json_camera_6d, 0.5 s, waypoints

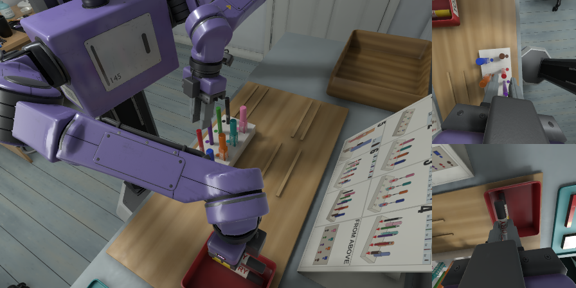R 39 204 493, 7 66 75, -52 67 -54, 16. L -38 -59 643, -12 79 61, -69 -50 52, 25. Base. Camera 610, -7 -66 -74
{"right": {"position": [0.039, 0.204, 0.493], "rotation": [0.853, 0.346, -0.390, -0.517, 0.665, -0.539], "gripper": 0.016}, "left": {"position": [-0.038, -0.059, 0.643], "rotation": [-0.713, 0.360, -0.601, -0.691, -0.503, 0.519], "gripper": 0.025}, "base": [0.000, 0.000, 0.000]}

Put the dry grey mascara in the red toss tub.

{"right": {"position": [0.016, 0.250, 0.479], "rotation": [0.852, 0.347, -0.392, -0.518, 0.662, -0.542], "gripper": 0.000}, "left": {"position": [-0.038, -0.059, 0.643], "rotation": [-0.714, 0.360, -0.601, -0.691, -0.503, 0.519], "gripper": 0.025}, "base": [0.000, 0.000, 0.000]}
